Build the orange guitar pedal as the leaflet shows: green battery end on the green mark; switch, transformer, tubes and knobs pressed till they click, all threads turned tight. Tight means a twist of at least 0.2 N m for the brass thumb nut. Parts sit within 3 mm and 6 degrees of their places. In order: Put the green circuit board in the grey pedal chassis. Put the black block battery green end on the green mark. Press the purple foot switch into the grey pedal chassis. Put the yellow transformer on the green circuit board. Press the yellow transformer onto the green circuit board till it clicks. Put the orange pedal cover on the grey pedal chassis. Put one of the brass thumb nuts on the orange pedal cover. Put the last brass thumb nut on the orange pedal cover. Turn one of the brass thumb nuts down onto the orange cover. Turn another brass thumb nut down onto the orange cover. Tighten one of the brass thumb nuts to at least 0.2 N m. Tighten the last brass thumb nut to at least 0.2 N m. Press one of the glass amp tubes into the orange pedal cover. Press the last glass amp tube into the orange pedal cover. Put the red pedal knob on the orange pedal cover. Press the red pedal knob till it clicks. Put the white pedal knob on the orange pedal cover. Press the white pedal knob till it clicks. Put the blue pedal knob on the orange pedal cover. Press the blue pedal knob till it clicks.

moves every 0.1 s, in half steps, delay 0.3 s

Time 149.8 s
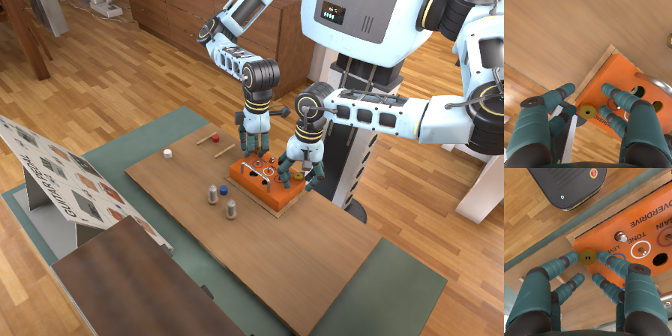C545 R506644414496600499529500404024t519480631i519520631m481513631r481487631e479599484 L535645387498600492401499512035t519526631i519475631m481475631r481524631e600570355

Rm500496500r500504500
Rm500496500r500504500 Lr500508502
Rt500508497i500486495m500488494r500512494
Rt500518493i500473488m500476485r500524485
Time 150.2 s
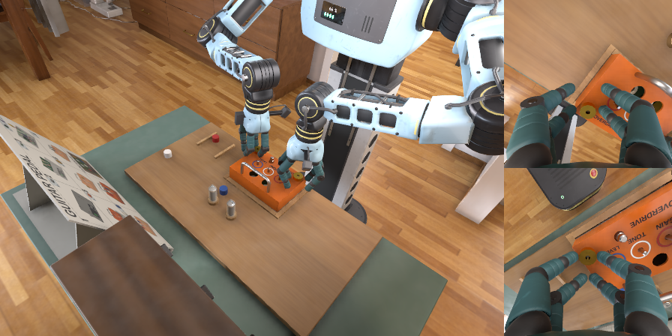C545 R506644414496600499529500404024t519479631i519520631m481508631r481492631e479599484 L535645387498600492401499512035t519526631i519475631m481475631r481525631e600570355

Rt500523489i500465480m500468476r500532476
Rt500522490i500467481m500469477r500531477 Lr500508502
Rt500521491
Ri500467481m500470478 Lr500508502
Lr500509502
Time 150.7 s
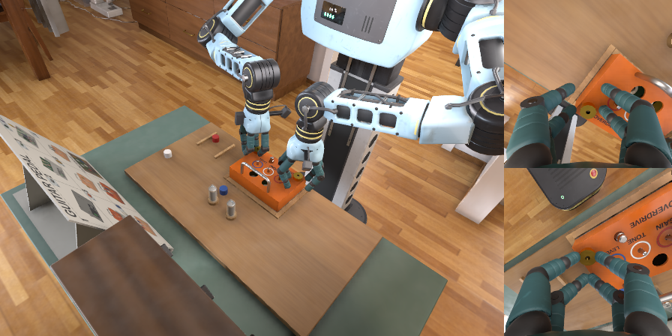C545 R506644414496600499529500404018t519482629i519517630m481505630r481495630e479599484 L535645387498600492401499512035t519526631i519475631m481475631r481525631e600570355

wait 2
R498498504500516500500
R498498507500532500500
R498498507500546500500
R496498508498550501500
R497498510498552501500
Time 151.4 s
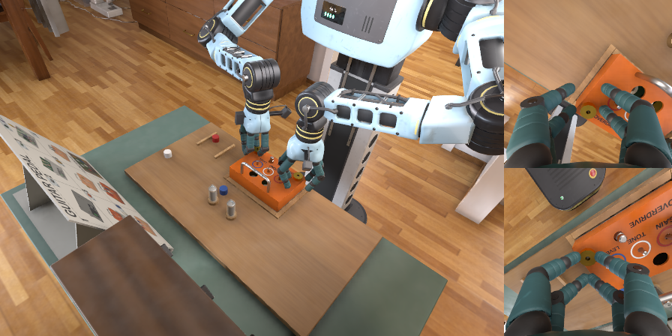C545 R507644414496600499525500403017t519483629i519517630m481505630r481495630e479599484 L536644387498600492401499512035t519526631i519475631m481475631r481525631e600570355

R497498510500554500500
R499498508500554500500
R499498508500554500500
R500498510500554500500
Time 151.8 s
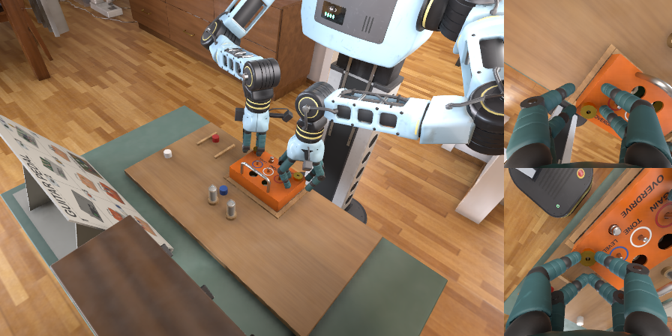C545 R506644415495600500499500400017t519483629i519517630m481505630r481495630e481601485 L536644387498600492401499512035t519526631i519475631m481475631r481525631e600570355

R500498510500550500500e507506505 Lr500509501
R499498508500538500500e500500503
hold
hold
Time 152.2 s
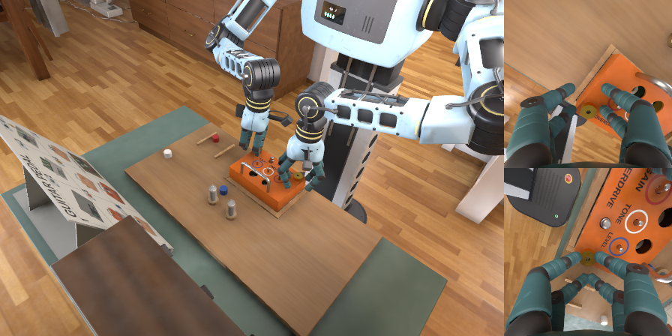C545 R507644416496600501473500404017t519483629i519516630m481505630r481495630e483604486 L536644387498600492401499512035t519526631i519475631m481475631r481526631e600570355

Lr500508502
hold
hold
R499498506500514500500e493494501
